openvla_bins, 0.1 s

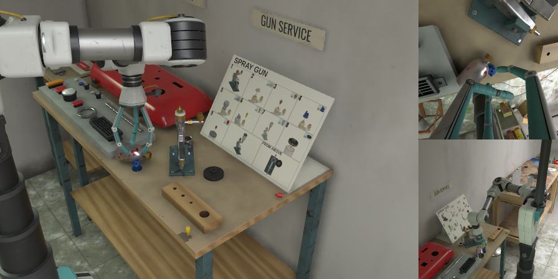R -229 28 1344, 0 94 35, -2 35 -94, 61, tips 0 53 154, 25 14 199, -25 14 199. Base. Camera 814, 0 -84 -54

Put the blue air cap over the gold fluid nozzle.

128 136 131 128 128 128 90 128 128 128 128 128 128 128 128 128 128 128 128
